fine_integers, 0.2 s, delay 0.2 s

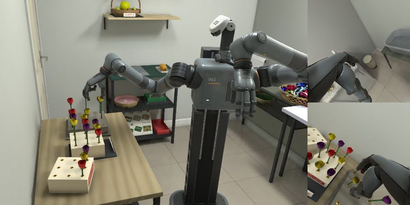R 36 -673 248, 1 -1 -100, 32 -95 1, 57, tips 17 10 124, 27 83 125, 6 84 125, -13 40 67. L 525 -52 431, 0 0 -100, -100 0 0, 96, tips 17 13 122, 29 -106 123, 6 -107 125, -18 -107 121. Base. Camera 1461 -362 828, -92 1 -39, -1 100 4
3649,-67300,24824,30894,5137,83,5734,1689,962,12385,2685,8311,12493,560,8383,12512,-1311,4027,6673,52514,-5246,43054,22217,-22211,2,9600,1684,1263,12196,2906,-10597,12349,560,-10689,12459,-1799,-10703,12099,0,0,0

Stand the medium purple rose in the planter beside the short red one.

-6545,-68108,24317,30970,4658,114,5762,1683,906,12386,2735,8324,12495,560,8387,12508,-1313,4027,6684,52596,-5301,43036,22218,-22211,-4,9600,1684,1263,12196,2906,-10597,12349,560,-10689,12459,-1799,-10703,12099,-1,-1,3
